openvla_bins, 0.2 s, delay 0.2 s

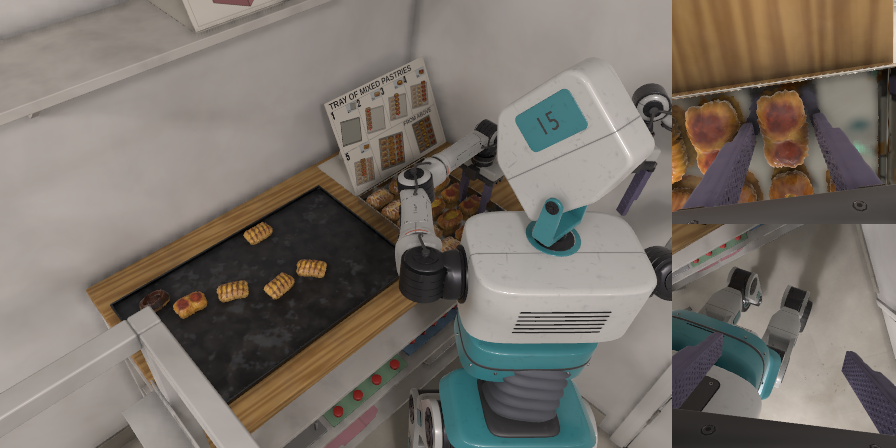R 583 -35 1248, -13 79 60, 97 0 22, 128. L 411 -63 1681, 0 70 71, 66 54 -53, 62. Base. Camera 1183, 0 -70 -72

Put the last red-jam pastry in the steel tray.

128 128 128 128 128 128 255 126 114 112 128 128 128 124 128 128 128
